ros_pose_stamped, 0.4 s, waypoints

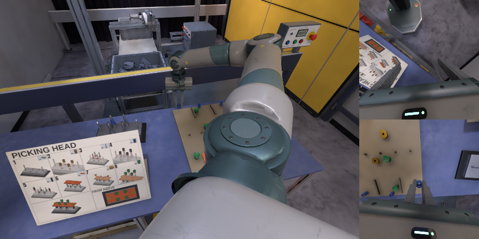R 419 -692 131, 0 0 -100, 88 48 0, 18. L 499 155 366, 0 0 -100, 0 100 0, 128. Base. Head -62 45. Camera 93 -75 719, 33 -63 -70, -89 -46 0
right_pose: {position: {x: 0.4192, y: -0.6921, z: 0.1309}, orientation: {x: -0.511, y: -0.860, z: 0.001, w: 0.001}}
right_gripper: {position: 0.0179}
left_pose: {position: {x: 0.4988, y: 0.1547, z: 0.3663}, orientation: {x: 0.000, y: -1.000, z: -0.001, w: 0.001}}
left_gripper: {position: 0.1280}
base: {forward: 0.0000, left: 0.0000, turn_left: 0.000}
head: {pan: -1.089, tilt: 0.778}

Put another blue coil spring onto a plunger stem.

right_pose: {position: {x: 0.5407, y: -0.5896, z: 0.1632}, orientation: {x: -0.410, y: -0.912, z: 0.000, w: 0.002}}
right_gripper: {position: 0.0000}
left_pose: {position: {x: 0.4984, y: 0.1546, z: 0.3665}, orientation: {x: 0.000, y: -1.000, z: 0.000, w: 0.000}}
